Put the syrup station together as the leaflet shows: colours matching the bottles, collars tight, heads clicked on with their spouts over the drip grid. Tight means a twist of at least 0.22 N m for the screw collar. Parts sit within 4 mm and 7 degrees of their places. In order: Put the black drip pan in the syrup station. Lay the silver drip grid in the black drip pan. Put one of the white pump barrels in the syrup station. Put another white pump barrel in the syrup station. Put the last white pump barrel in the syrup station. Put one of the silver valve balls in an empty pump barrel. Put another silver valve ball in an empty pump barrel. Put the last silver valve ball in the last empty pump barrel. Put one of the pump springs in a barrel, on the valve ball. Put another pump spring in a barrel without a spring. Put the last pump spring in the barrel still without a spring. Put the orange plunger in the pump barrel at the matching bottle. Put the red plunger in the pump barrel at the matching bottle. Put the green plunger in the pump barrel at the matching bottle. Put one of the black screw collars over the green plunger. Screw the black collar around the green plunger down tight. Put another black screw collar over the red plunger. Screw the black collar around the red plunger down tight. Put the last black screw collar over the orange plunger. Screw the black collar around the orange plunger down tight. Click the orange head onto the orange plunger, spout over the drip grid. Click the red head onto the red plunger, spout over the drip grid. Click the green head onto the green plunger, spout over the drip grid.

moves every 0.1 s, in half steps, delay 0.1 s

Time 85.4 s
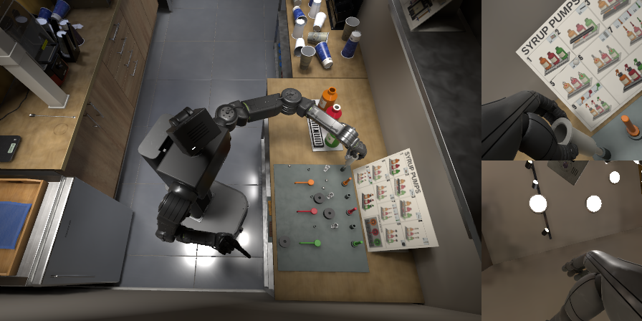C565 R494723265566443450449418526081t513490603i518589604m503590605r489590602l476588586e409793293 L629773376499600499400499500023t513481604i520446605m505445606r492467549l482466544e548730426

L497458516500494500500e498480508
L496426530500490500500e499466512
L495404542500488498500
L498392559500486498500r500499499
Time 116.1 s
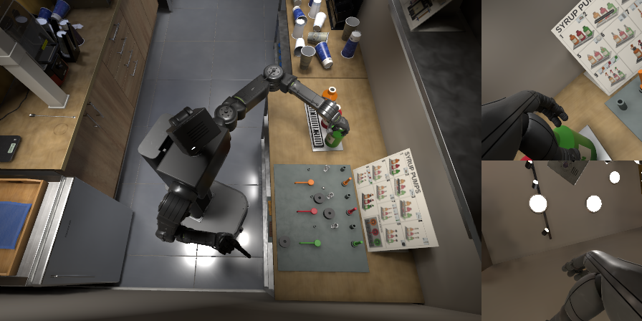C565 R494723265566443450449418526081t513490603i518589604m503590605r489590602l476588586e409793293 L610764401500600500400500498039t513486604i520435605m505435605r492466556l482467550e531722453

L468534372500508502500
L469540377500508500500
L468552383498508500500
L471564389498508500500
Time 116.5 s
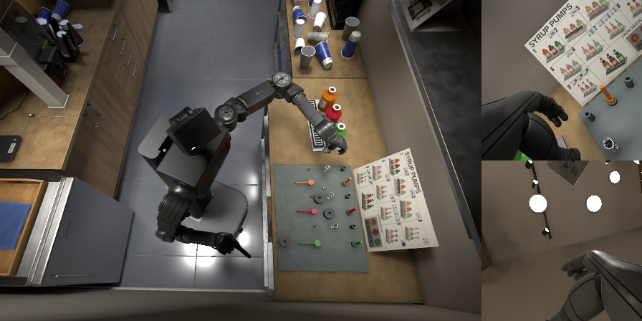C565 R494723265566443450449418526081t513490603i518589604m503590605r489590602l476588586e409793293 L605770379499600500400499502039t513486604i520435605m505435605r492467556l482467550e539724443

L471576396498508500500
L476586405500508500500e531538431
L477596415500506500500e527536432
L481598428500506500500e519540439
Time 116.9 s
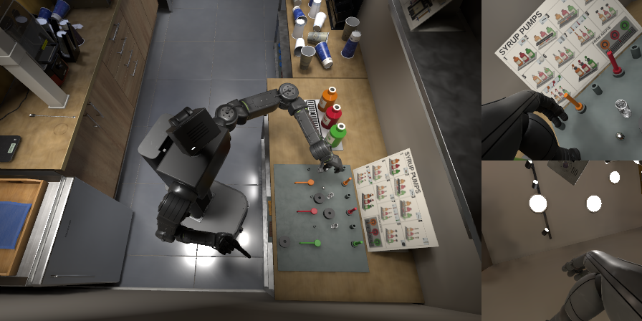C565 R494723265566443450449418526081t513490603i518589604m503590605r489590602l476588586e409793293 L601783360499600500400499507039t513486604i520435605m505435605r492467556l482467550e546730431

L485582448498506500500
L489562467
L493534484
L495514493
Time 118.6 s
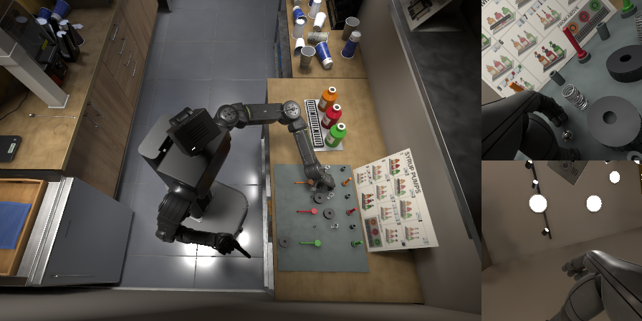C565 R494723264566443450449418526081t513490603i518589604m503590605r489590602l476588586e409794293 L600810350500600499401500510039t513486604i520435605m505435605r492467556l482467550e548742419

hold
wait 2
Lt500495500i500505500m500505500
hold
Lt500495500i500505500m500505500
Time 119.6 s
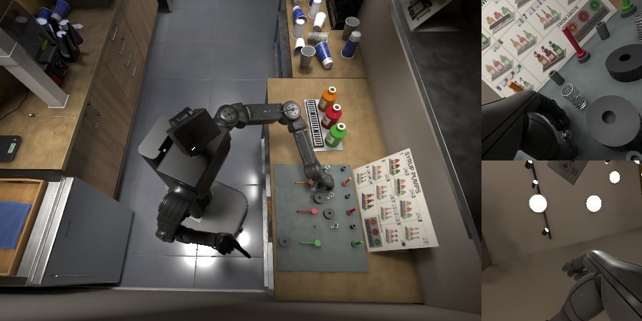C565 R494723264566443450449418526081t513490603i518589604m503590605r489590602l476588586e409794293 L600810350500600499401500510024t513480604i520443605m505443605r492467556l482467550e548742419

Lt500496500i500506500m500505500
Lt500496500i500506500m500505500
Lt500496500i499506500m500505500
Lt500495500i499506500m500505500
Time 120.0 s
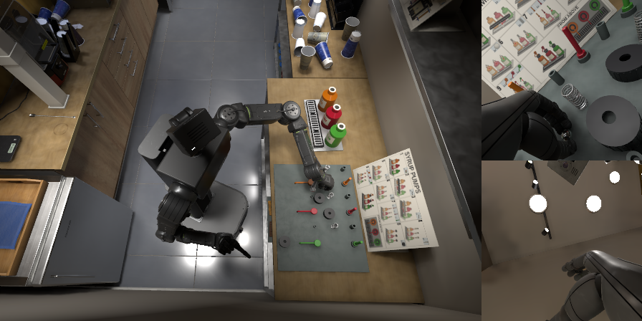C565 R494723264566443450449418526081t513490603i518589604m503590605r489590602l476588586e409794293 L600810350500600499401500510012t513475605i520450606m505449605r492467556l482467550e548742419

Lt500499500i500504500m500501500
Lt500494498i499503498m500502498r500500499
Lt501489496i499504497m500504497r500500498l500500498
Lt501488496r500500497
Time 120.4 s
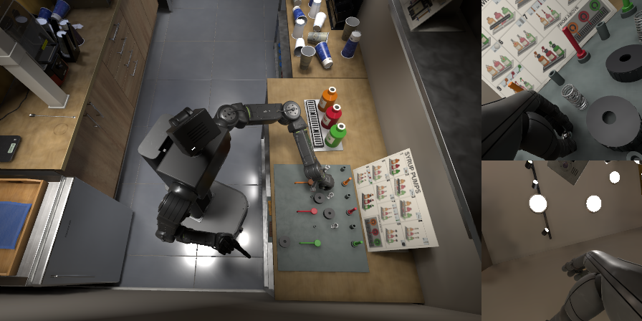C565 R494723264566443450449418526081t513490603i518589604m503590605r489590602l476588586e409794293 L600810350500600499401500510010t513475605i520453606m505451606r492467556l482467550e548742419

Lt501491498i499504499l500500498
L498494500t500492498r500500498l500500498
L498488500r500500498
L498474500r500500498l500500498
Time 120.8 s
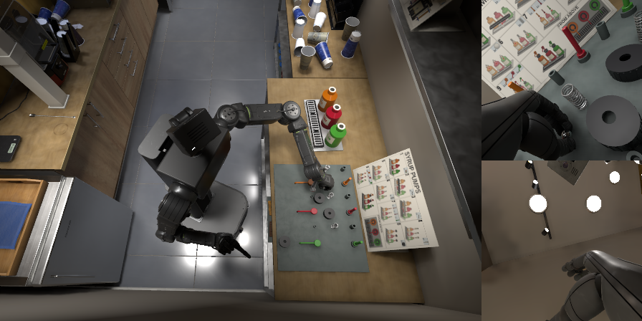C565 R494723264566443450449418526081t513490603i518589604m503590605r489590602l476588586e409794293 L600810350500600499401500510009t513473604i520452606m506451605r492467553l482467547e548742419

L498462502
L498454502r500500498l500499498e505474505
L498456502
L498466500
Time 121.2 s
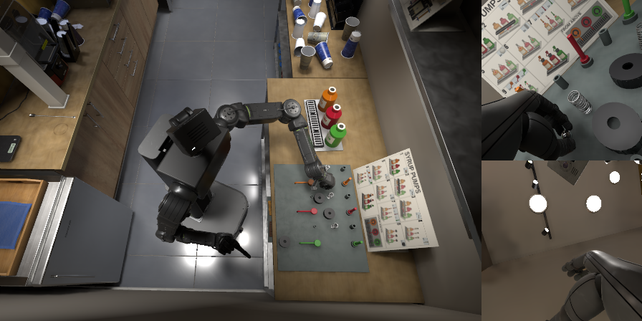C565 R494723264566443450449418526081t513490603i518589604m503590605r489590602l476588586e409794293 L600805350500600499401500510009t513473604i520452606m506451605r492467551l482466545e548740420

L498480500502500500500t501492497r500499498l500499498
hold
hold
hold
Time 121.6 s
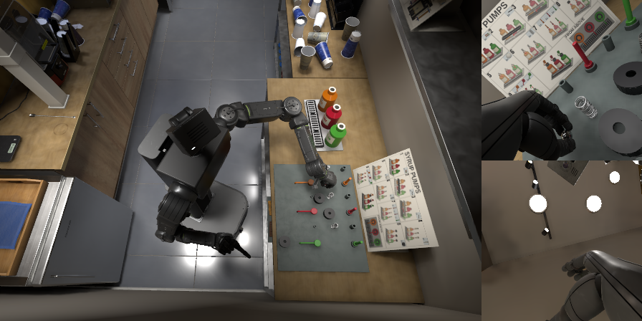C565 R494723264566443450449418526081t513490603i518589604m503590605r489590602l476588586e408793293 L600801350500600500401500510009t513474604i520452606m506451605r492466548l482465543e549737421

L503484515t501492498r500499499
L509468535500502500500
L519446563500504500500
L526434587
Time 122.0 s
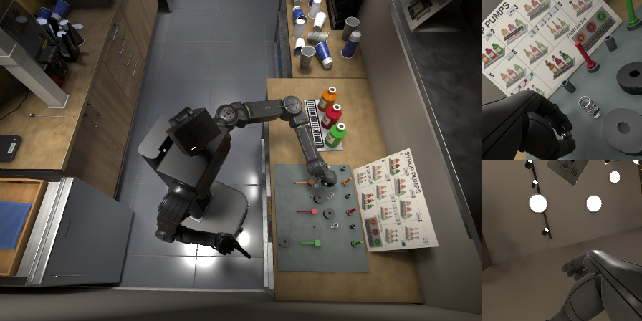C565 R494723264566443450449418526081t513490603i518589604m503590605r489590602l476588586e408793293 L601799352500600500401500510009t513474604i520452606m506451605r492465547l482465543e548736423

L533426605500504500500
L533424613500506500500
L536426616t501491498r499499500
L535432620500506498500t501490497i499505498m499505498
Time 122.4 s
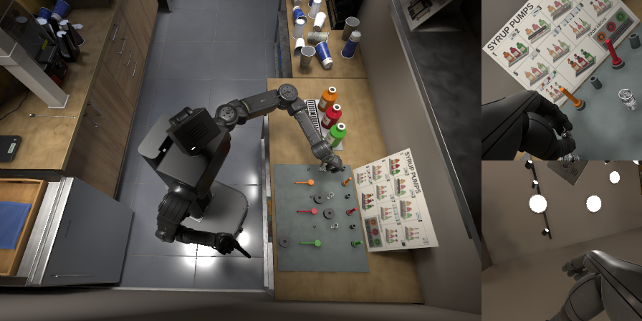C565 R494723265566443450449418526081t513490603i518589604m503590605r489590602l476588586e408793293 L606787368500600500401500513009t513474604i520452606m506451605r492465547l482465543e543730435

L537436621t501489497i499506498
L537438623500504500500t501488497m499506498e462470553
L537440623500504500500
L538442625500504500500t501489497
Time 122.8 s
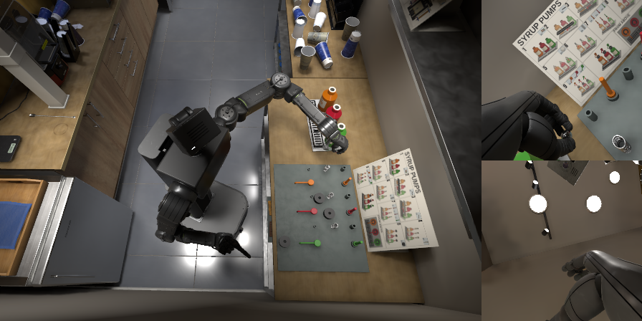C565 R494723265566443450449418526081t513490603i518589604m503590605r489590602l476588586e409793293 L613776389500600500401500516009t513473604i520453606m505451605r491464547l482465543e536726447

L538450625502504498500
L537456621502504498500
L530468599502504498500
L521478574
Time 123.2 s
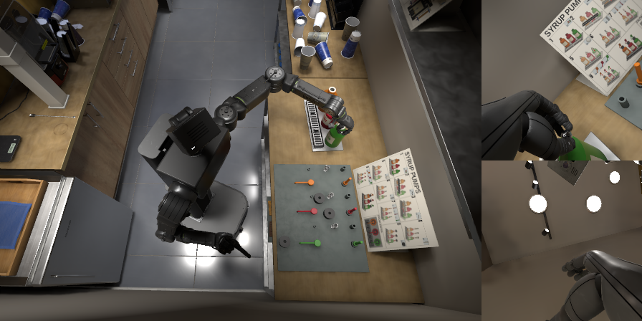C565 R494723265566443450449418526081t513490603i518589604m503590605r489590602l476588586e409793293 L620767410500600500402500519008t513473604i520453606m505451605r491464547l482465543e531723452

L510488541500502500500
hold
hold
hold
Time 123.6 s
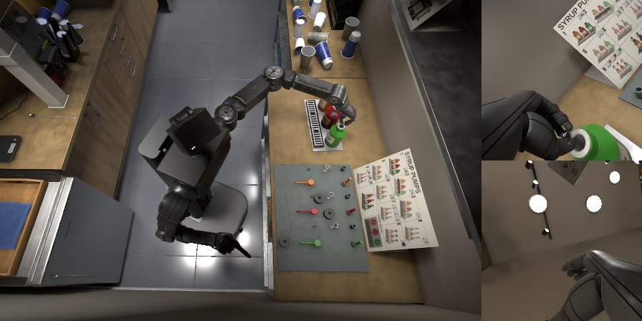C565 R494723265566443450449418526081t513490603i518589604m503590605r489590602l476588586e409793293 L623765420500600499402500521008t513473604i520453606m505451605r491464547l482465543e530722453

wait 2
L496502499
L494508499
L494514499
L496518499
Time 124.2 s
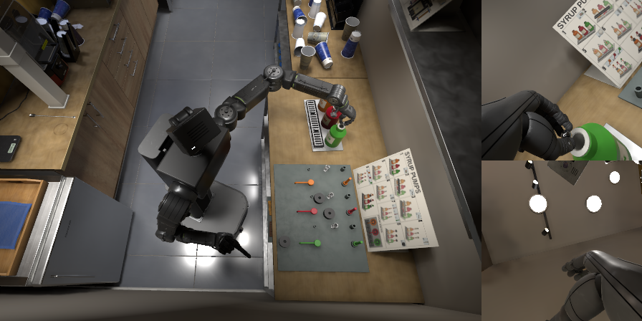C565 R494723265566443450449418526081t513490603i518589604m503590605r489590602l476588586e409793293 L622766420500600500402500521008t513473604i520453606m505451605r491464547l482465543e530723454

L498520498
L498520498
L496514499
hold
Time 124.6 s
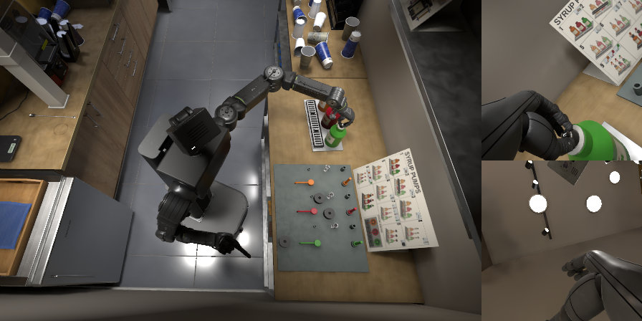C565 R494723265566443450449418526081t513490603i518589604m503590605r489590602l476588586e409793293 L622770420500600500402500521008t513473604i520453606m505451605r491464547l482465543e530723453

L496498499500500500500
hold
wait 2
L498498500
Lt500495499i499503499m500503499
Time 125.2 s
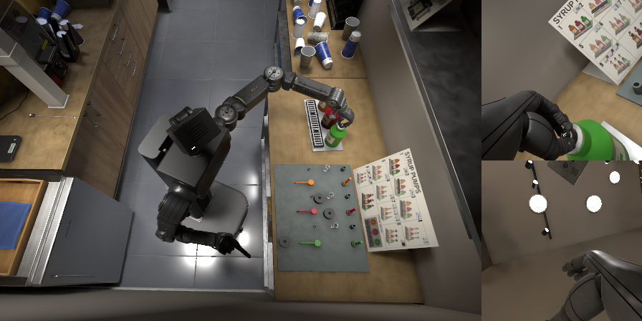C565 R494723265566443450449418526081t513490603i518589604m503590605r489590602l476588586e409793293 L622770420500600500402500521008t513473604i520453606m505451605r491464547l482465543e530723453

L498496500t500501500i500501500m500501500
L496494499i500499500m500499500
Lt500501500i500498500m500498500
Lt500501500i500497500m500497500
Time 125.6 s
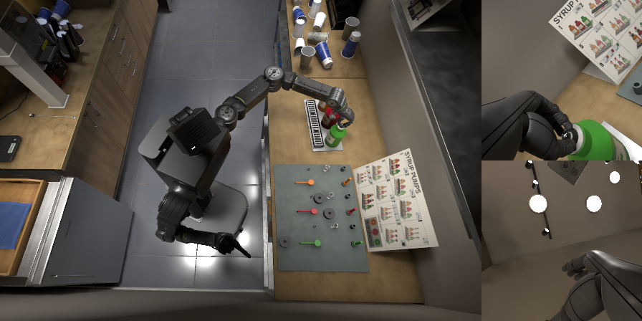C565 R494723265566443450449418526081t513490603i518589604m503590605r489590602l476588586e409793293 L622770420500600500402500521011t513475605i520452606m505450606r491464547l482465543e530723453

Lt500502500i500497500m500497500
Lt500508500i500489500m500492500r500500501l500501503
Lt500513500i500485500m500487500r500502505
L497490493i500486500m500488500r500501504l501502505
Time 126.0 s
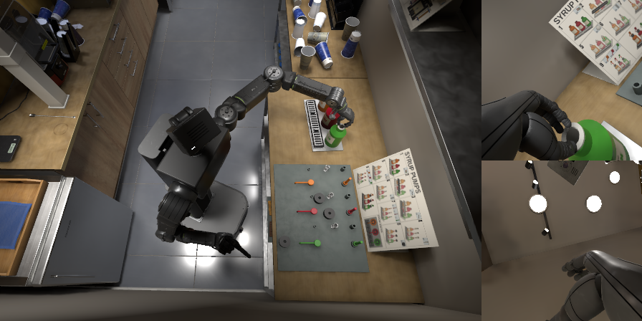C565 R494723265566443450449418526081t513490603i518589604m503590605r489590602l476588586e409793293 L622770420500600500402500521023t513479605i520444606m505444606r491464548l482465544e530723453

L497474485l500500503
L493468458500502500500r500500502l500500502
L486474421500504500500l500500501
L479488387500506500500r500500502l500500501e528494473
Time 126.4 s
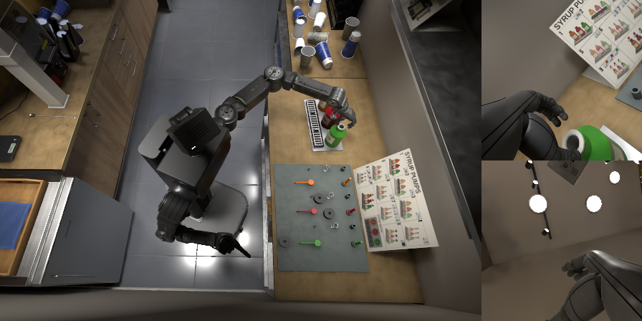C565 R494723265566443450449418526081t513490603i518589604m503590605r489590602l476588586e409793293 L622766416500600500402500521042t513488605i520434606m505434606r491466552l481466548e530723453

L477498368500506500500m501499500e537494463
L478508364500508500500r500500502l501500501
L478516364500508500500
L478522366500508500500
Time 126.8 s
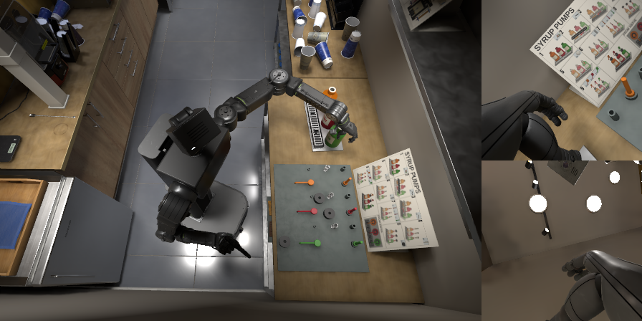C565 R494723264566443450449418526081t513490603i518589604m503590605r489590602l476588586e409793293 L619766395500600500403500525043t513489605i520433606m505433606r491466554l482466549e535722448

L476526366500506500500l500501501
L478530366500506500500r500501501
L478530366498506500500
L478532366498508500500e540514419
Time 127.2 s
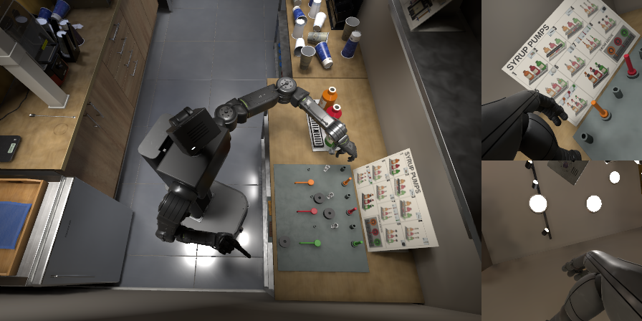C565 R494723265566443450449418526081t513490603i518589604m503590605r489590602l476588586e409793293 L616771372499600501404499529043t513489605i520433606m506433606r491466555l482467550e543724437

L478530366498508500500e537508414
L478530366500508500500
L477532368500506500500
L477534368500506500500
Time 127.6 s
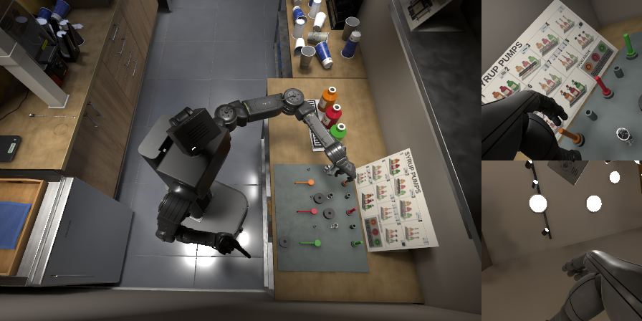C565 R494723265566443450449418526081t513490603i518589604m503590605r489590602l476588586e409794293 L613777348499600500406499533043t513489605i520433606m506433606r491467556l482467550e550726423

L477536368500506500500
L477538370498508498500
L479540371498508498500e502522386
L478540373498506498500e495520380
